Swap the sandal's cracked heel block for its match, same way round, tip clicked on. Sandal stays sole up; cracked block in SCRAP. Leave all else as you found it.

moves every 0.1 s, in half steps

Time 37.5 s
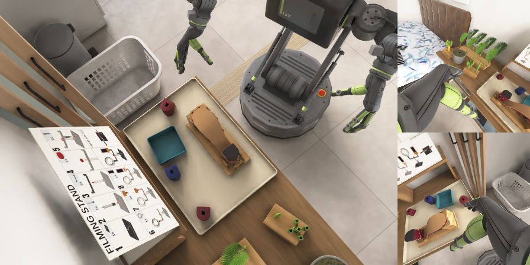C571 R470766398526564428407536498096t515488623i521606624m504606625r487607622l472604602e452756496 L582745341428568487480497598096t515512623i521394624m504394625r487393622l472396602e680746372

L500498500
R500498500
Ri501500500r500489501l500498501
Ri502500500m501500500r500458494l502476507
Ri502500500m502500500r502437467l506446496
Rm502500500r503451448l507440468
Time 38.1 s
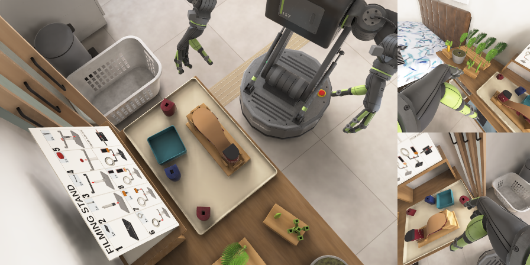C571 R470766398526564428407536498096t515488623i523605624m505606625r488561613l474575609e452756496 L582745341428568487480497598096t515512623i521394624m504394625r487393622l472396602e680746372

Rl505463455
Rl501490465
Rl500500486
Rr500500495l500501494
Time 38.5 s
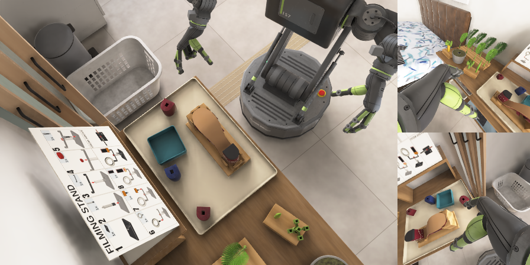C571 R470766398526564428407536498096t515488623i523606624m506606625r490540571l478538563e452756496 L583745341428568487480497598096t515512623i521394624m504394625r487393622l472396602e681746372

Lm500502500
Rr500500498 Li498500500m500519499r500511501l500502501
Rr500500499 Li496500500m500544485r500542494l502524507
Li495500500m502554462r502563467l506554496
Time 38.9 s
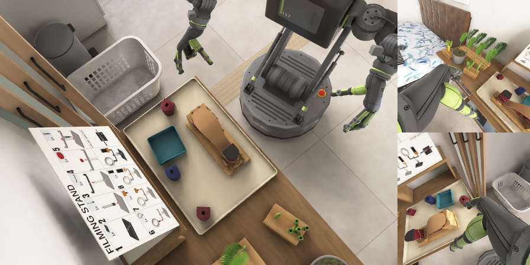C571 R470766398526564428407536498096t515488623i523606624m506606625r490540567l479539560e452756496 L583745341428568487480497598091t515512623i519395624m504417622r487411622l472403606e681746372

Lm502540457r503550448l507560468
Li498500500m502517470l505537455
Ll501510465
Lm500501494l500500486
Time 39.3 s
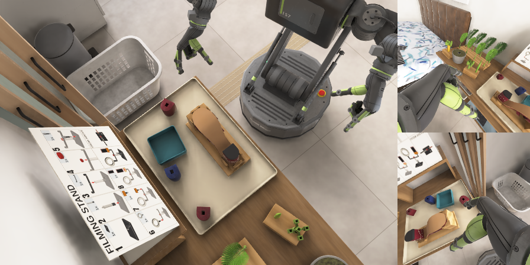C571 R470766398526564428407536498096t515488623i523606624m506606625r490540566l479539560e452756496 L583745341428568487480497598071t515512623i515395624m506457579r490461571l479462566e681746372

Rt500501500i500499500m500499500 Lt500499500i500501500m500500495r500499495l500499494
R503500494500498502500t500512501i500485501m500488500 L492502497500504500500t500488501i500511501
R506500482500496504500 L479506492500508500500t500485501i500513501
R511502463501490506500t500513501i501489500m500488500 L462514481500514500500t500486501i500515501
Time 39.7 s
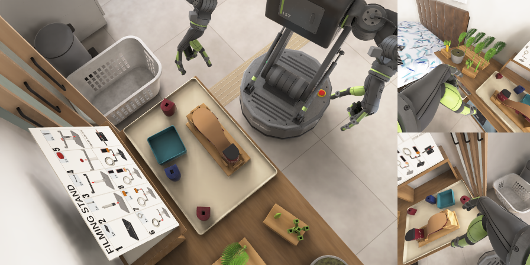C571 R471766396527565428406535497082t515497624i523593625m506597625r490540566l479539560e452756494 L581746340428568489483497598056t515502624i515405625m506457574r490460566l479461560e679747371

R517502445501486508500t500504500m500495500 L444522471498522500500t500493501i500508501
R524504426501482510500t500504500i500499500m500495500 L429528462498528498500t501475499i501526499m500500498r500500498l500500498
R528502412503480514500t500513500i499493500m500494499r500500499l500500499 L415532457498534500500t500487500i500511500m500500499r500500499l500500499
R530504404503478516500t500502500i500498500m500499500r500501500l501500500 L408536454498536500500t501470494i502527494m500500498r500500498l500500498
